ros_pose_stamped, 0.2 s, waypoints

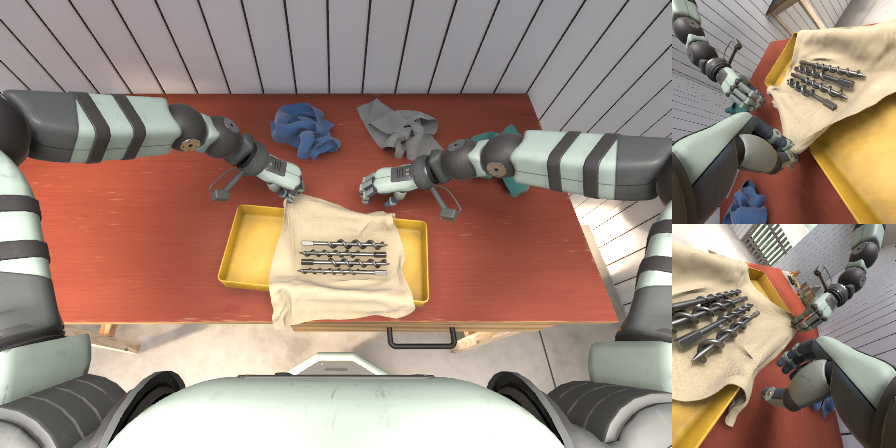R 490 -90 918, 9 20 -98, 7 98 21, 33, tips 13 16 105, 17 62 105, 4 61 105, -11 61 102. L 497 101 924, 8 -1 -100, 8 100 0, 0, tips 11 -34 104, 18 -40 105, 3 -42 106, -11 -38 102. Base. Head 0 62. Camera 120 0 1515, 47 0 -88, 0 -100 0
right_pose: {position: {x: 0.4895, y: -0.0903, z: 0.9183}, orientation: {x: 0.040, y: 0.993, z: 0.103, w: 0.039}}
right_gripper: {position: 0.0329}
right_thumb: {thumb_x: 0.0130, thumb_y: 0.0163, thumb_z: 0.1046}
right_index: {index_x: 0.0173, index_y: 0.0624, index_z: 0.1051}
right_middle: {middle_x: 0.0035, middle_y: 0.0613, middle_z: 0.1053}
right_ring: {ring_x: -0.0107, ring_y: 0.0606, ring_z: 0.1019}
left_pose: {position: {x: 0.4967, y: 0.1013, z: 0.9241}, orientation: {x: 0.038, y: 0.999, z: -0.001, w: 0.038}}
left_gripper: {position: 0.0000}
left_thumb: {thumb_x: 0.0108, thumb_y: -0.0338, thumb_z: 0.1043}
left_index: {index_x: 0.0185, index_y: -0.0404, index_z: 0.1050}
left_middle: {middle_x: 0.0025, middle_y: -0.0421, middle_z: 0.1059}
left_ring: {ring_x: -0.0109, ring_y: -0.0384, ring_z: 0.1024}
base: {forward: 0.0000, left: 0.0000, turn_left: 0.000}
head: {pan: 0.001, tilt: 1.082}

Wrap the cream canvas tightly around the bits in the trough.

right_pose: {position: {x: 0.4894, y: -0.0902, z: 0.9183}, orientation: {x: 0.040, y: 0.993, z: 0.103, w: 0.039}}
right_gripper: {position: 0.0310}
right_thumb: {thumb_x: 0.0130, thumb_y: 0.0183, thumb_z: 0.1046}
right_index: {index_x: 0.0178, index_y: 0.0608, index_z: 0.1050}
right_middle: {middle_x: 0.0035, middle_y: 0.0612, middle_z: 0.1055}
right_ring: {ring_x: -0.0107, ring_y: 0.0615, ring_z: 0.1016}
left_pose: {position: {x: 0.4966, y: 0.1016, z: 0.9245}, orientation: {x: 0.038, y: 0.999, z: -0.001, w: 0.038}}
left_gripper: {position: 0.0005}
left_thumb: {thumb_x: 0.0191, thumb_y: -0.0727, thumb_z: 0.0786}
left_index: {index_x: 0.0134, index_y: -0.0158, index_z: 0.0901}
left_middle: {middle_x: 0.0042, middle_y: -0.0284, middle_z: 0.0974}
left_ring: {ring_x: -0.0109, ring_y: -0.0384, ring_z: 0.1023}
base: {forward: 0.0000, left: -0.0001, turn_left: 0.000}
head: {pan: 0.004, tilt: 1.080}
